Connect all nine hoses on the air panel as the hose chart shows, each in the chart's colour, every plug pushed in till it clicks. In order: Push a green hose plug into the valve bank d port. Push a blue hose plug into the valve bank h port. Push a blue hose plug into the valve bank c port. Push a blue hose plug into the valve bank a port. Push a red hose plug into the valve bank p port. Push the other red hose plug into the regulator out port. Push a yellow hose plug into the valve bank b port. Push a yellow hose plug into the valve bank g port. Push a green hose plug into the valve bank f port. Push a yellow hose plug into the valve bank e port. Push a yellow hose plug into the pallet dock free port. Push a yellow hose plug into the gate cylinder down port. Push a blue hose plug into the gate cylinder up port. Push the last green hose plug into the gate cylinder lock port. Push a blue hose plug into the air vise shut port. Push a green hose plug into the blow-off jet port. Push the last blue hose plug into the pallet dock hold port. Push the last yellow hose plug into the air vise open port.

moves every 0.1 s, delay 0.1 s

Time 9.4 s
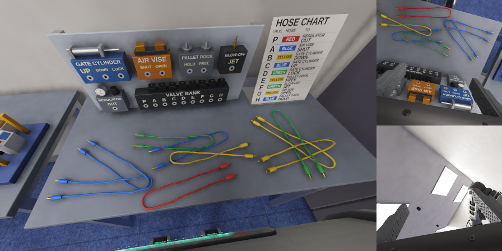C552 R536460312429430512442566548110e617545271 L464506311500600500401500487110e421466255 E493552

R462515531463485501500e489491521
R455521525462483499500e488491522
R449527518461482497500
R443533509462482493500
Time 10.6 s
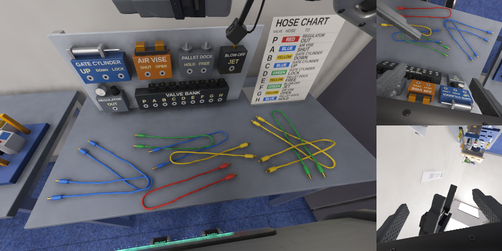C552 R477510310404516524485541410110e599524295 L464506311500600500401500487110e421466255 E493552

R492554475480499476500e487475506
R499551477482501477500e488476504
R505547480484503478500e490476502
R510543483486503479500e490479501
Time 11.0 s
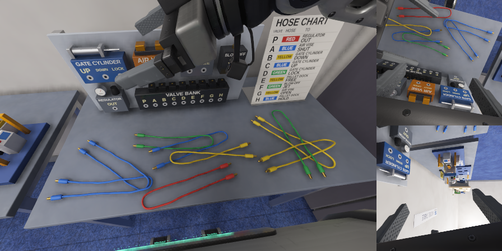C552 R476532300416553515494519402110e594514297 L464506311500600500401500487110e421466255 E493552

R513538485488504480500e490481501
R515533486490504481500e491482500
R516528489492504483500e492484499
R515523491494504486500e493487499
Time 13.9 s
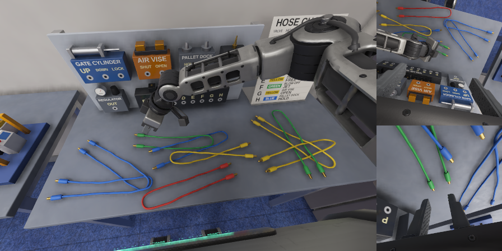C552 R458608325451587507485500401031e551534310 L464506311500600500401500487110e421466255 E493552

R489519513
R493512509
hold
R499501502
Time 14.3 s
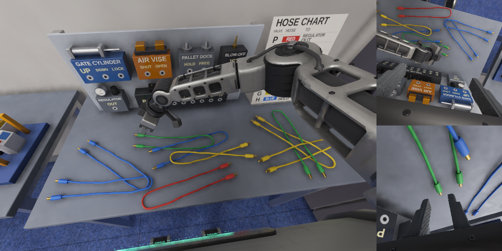C552 R454614329451587507485500401031e547540309 L464506311500600500401500487110e421466255 E493552

R500500500
hold
R499501500500499500496
R491507502500498500500
R483514504500497500497
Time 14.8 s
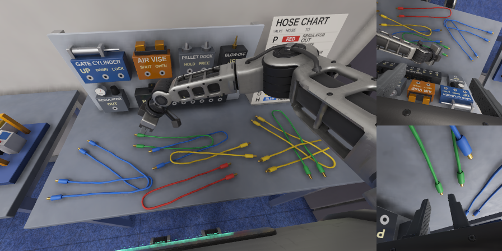C552 R453615330451587507486500401027e545541309 L464506311500600500401500487110e421466255 E493552

R482519504
R486521503500498500500
R492520502
R498518501
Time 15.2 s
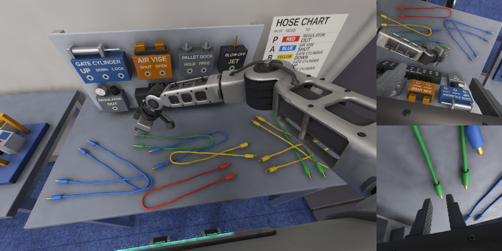C552 R447622331451587505489500401025e537549306 L464506311500600500401500487110e421466255 E493552

R500515500e496506497
R500511500
R500505501
hold
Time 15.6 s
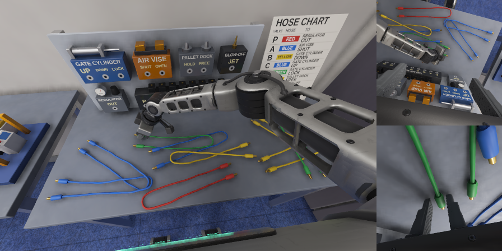C552 R447628331451587505489500401025e536551305 L464506311500600500401500487110e421466255 E493552

hold
R500500500500500500475
hold
hold
hold
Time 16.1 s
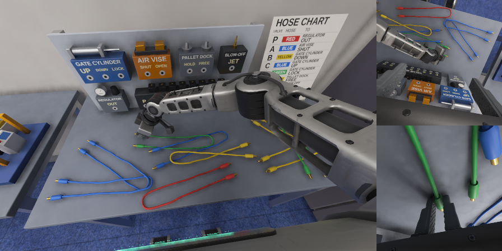C552 R447628331450587505489500401014e536551305 L464506311500600500401500487110e421466255 E493552

hold
hold
R501492500500501500500
R503484501500502500500
R508478504500506500500
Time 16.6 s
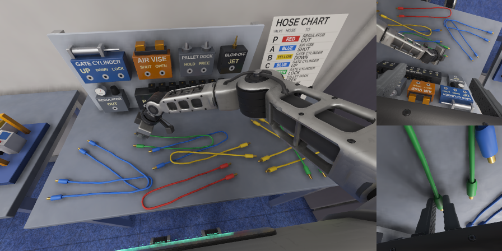C552 R447625331451587506488500401014e537549306 L464506311500600500401500487110e421466255 E493552

R514476507500512500500
R523478511500519500500
R531483514500524500500
R536488517500528500500e523477505
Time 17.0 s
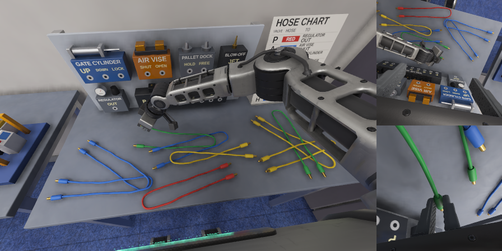C552 R458615337455586521458501409014e546539310 L464506311500600500401500487110e421466255 E493552

R538491518499531500500e521482503
R539493518499532500500
R539494518500532500500
R539494518500532500500
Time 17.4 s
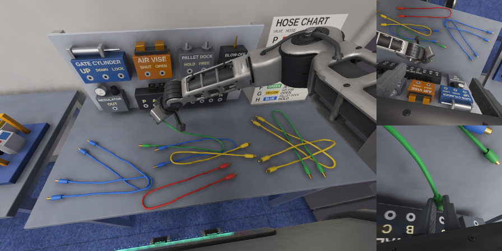C552 R475612345469586539422500438014e555533310 L464506311500600500401500487110e421466255 E493552

R539494517500531500500e513496500
R537495517500530500500 Le501500500
R534497517499528500500
R527502517499522500500
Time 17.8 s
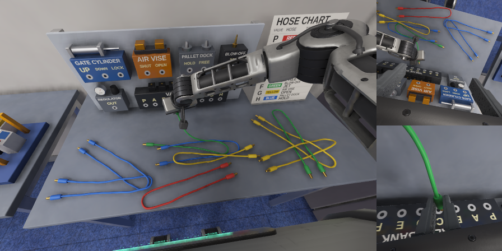C552 R489610351486587548404500472014e560532310 L464506311500600500401500487110e421466255 E493552

R519509516500515499500
R509511515500509499500
R502513512500504500500
R500511508
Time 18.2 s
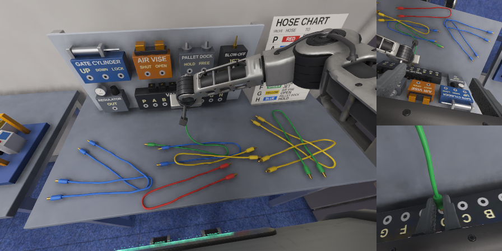C552 R494615358494587549401500488014e559535310 L464506311500600500401500487110e421466255 E493552

R500508505
hold
hold
hold
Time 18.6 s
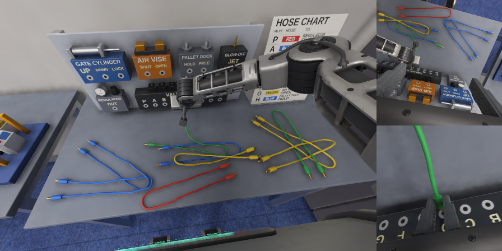C552 R494616359494587549401500487014e558537310 L464506311500600500401500487110e421466255 E493552

hold
R500499503
R499499506
R499499507499500500500
R499500507
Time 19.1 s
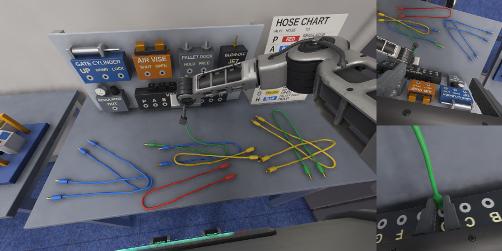C552 R494616361494587549401500487014e558537310 L464506311500600500401500487110e421466255 E493552

R499500507
R499500508
R499499511
R499498512
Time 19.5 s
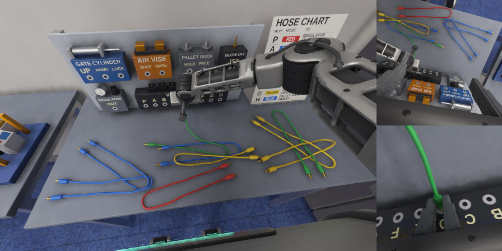C552 R493616365494588548401500487014e556538310 L464506311500600500401500487110e421466255 E493552

R499497514
R498497513
R499497512
hold
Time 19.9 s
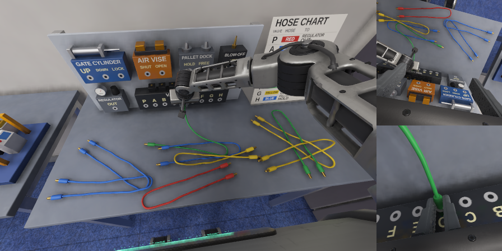C552 R493616367494588547401500487014e554539310 L464506311500600500401500487110e421466255 E493552

R499497511
hold
R499497507
R500498503
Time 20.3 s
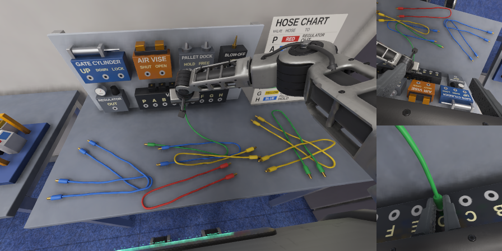C552 R493616367494588547401500487014e554539310 L464506311500600500401500487110e421466255 E493552

R500499499
R500500498
R500500498501500500517
R500500498500500500500
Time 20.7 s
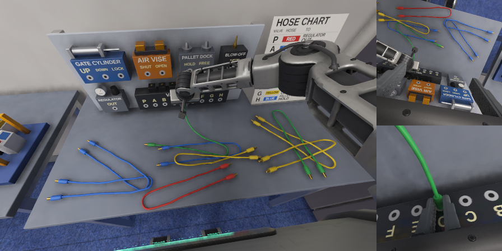C552 R493616366494587549401500487030e555539310 L464506311500600500401500487110e421466255 E493552

hold
hold
hold
hold
R501494496e502492501
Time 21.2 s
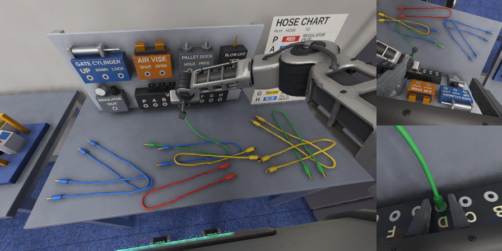C552 R493616366494587549401500487031e555539310 L464506311500600500401500487110e421466255 E493552

R501489490
R501485481500498500500
R501484473500495500500
R500486466500488500500
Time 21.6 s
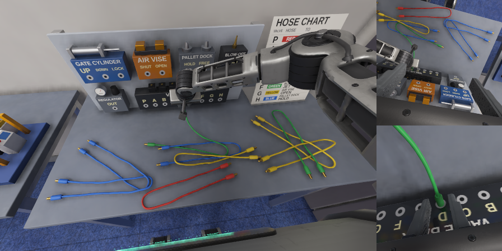C552 R493610359492587549401500484031e560533310 L464506311500600500401500487110e421466255 E493552

R497490460500481500500e521487498
R494496457500473500500e521488497
R492501455500467500500
R490504454500464500500
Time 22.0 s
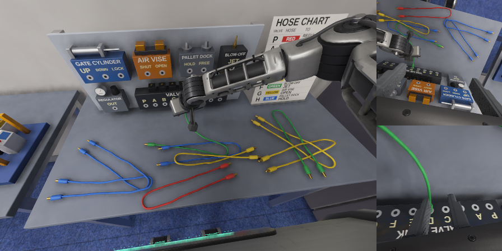C552 R491608341474587543414500449031e570529309 L464506311500600500401500487110e421466255 E493552

R490505454499463500500
R490506455499463500500e506491498
R490507454500463500500
R490507454500463500500
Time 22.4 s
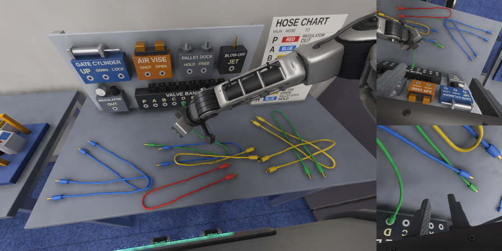C552 R487611321456587523454500411031e573527308 L464507311500600500401500487110e421466255 E493552

R491506455500464500500e494493501
R492505460500467500500e491494502
R493505466500472500500e493500502
R495503477500481501500e495502501
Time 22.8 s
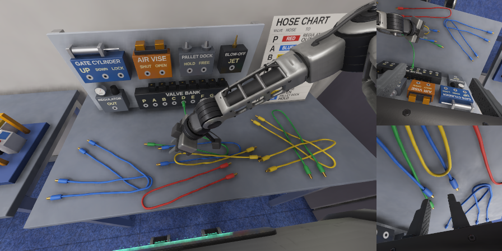C552 R484613304450587500500501400031e570524308 L464506311500600500401500487110e421466255 E493552

R497502484499488500500e497503501 Le500500500
R499500493500494500500
R499500498500498500500
hold
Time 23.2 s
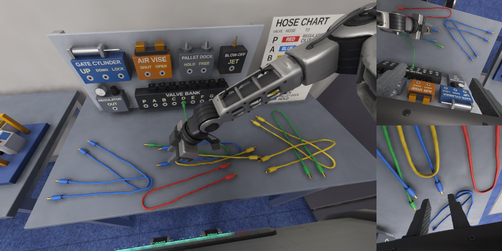C552 R483613299450587494512500401031e569525309 L464506311500600500401500487110e421466255 E493552

hold
R491508500500498500496
R483515499500496500495
R482520498
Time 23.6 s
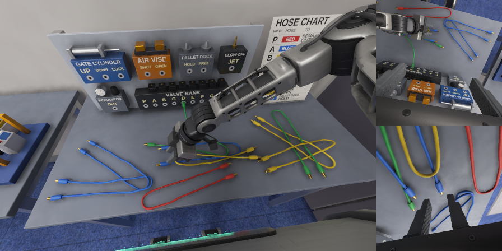C552 R479617299451587493515500401026e565528310 L464506311500600500401500487110e421466255 E493552

R487521499500498500500
R493520500
R498518501
R500515500
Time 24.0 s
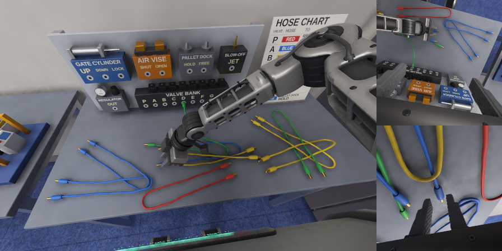C552 R475626299451587492517500401026e560534310 L464506311500600500401500487110e421466255 E493552

R500510500
R500505500e502508499
hold
hold
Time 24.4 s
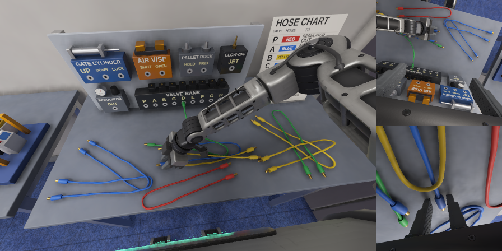C552 R475628299451587492517500401026e560538310 L464506311500600500401500487110e421466255 E493552

hold
R500500500500500500475
hold
hold
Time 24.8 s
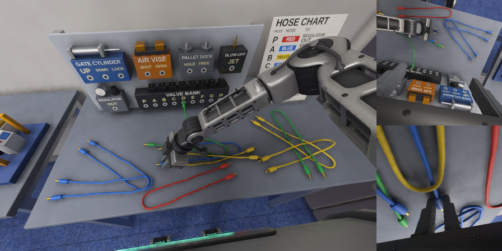C552 R475628299451587492517500401014e560538310 L464506311500600500401500487110e421466255 E493552

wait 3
R501492501
R501482503500501500500
R502474509500504500500
R504470515500507500500
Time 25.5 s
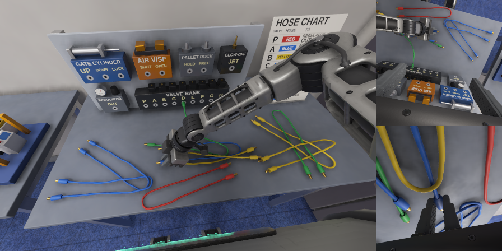C552 R476621301450587493514500401014e563533310 L464506311500600500401500487110e421466255 E493552

R507467524500511500500
R509467532500515500500e516475497
R512468537500518501500
R514471541500520500500
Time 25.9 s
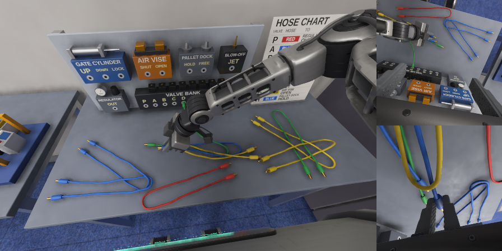C552 R480608313450586504493500400014e570525309 L464507311500600500401500487110e421466255 E493552

R517474542500522500500
R520475542500524500500
R525478541500525500500e517485492
R529481539500526500500e515487492
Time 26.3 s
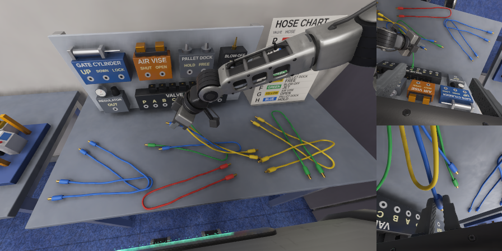C552 R487598329453586518464500407014e577519306 L464507311500600500401500487110e421467255 E493552

R533485536500527500500e518490491
R538489532501528500500e519494491
R543496527501528500500e519498491
R547501522500528500500e521501490
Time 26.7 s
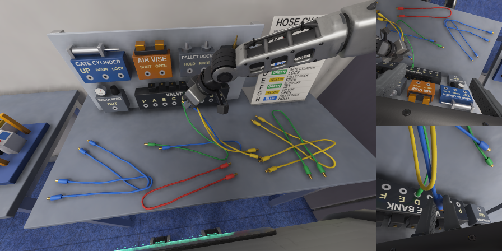C552 R502592344464586536430500429014e585515302 L464506311500600500401500487110e421466255 E493552

R549505518500527500500e522504489
R550509513500526500500e520505489
R548515510500524500500
R545519509501522500500
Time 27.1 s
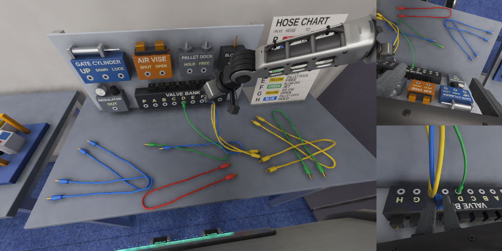C552 R525595352482586548406499465014e594517297 L464506311500600500401500487110e421466255 E493552

R537524511500518499500
R527527515500514499500
R515529518500508500500
R506529519500504500500
